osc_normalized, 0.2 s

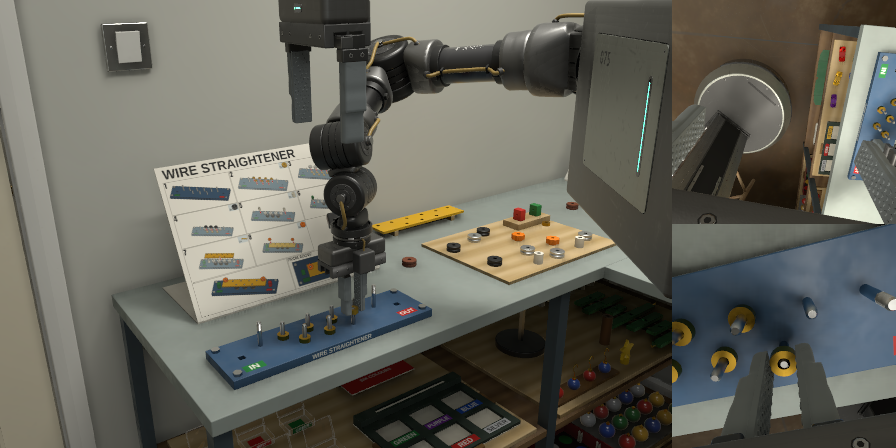R 453 -254 53, 0 0 -100, -78 -62 0, 18. L 457 107 443, 0 -1 -100, 50 -87 0, 110. Base. Camera 396 734 554, 8 -94 -33, -100 -7 -3

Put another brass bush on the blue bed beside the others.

[-0.001, 0.001, -0.086, 0.000, 0.000, 0.000, 0.82, 0.000, 0.000, 0.000, 0.000, 0.000, 0.000, -1.00, 0.000, 0.000, 0.000]
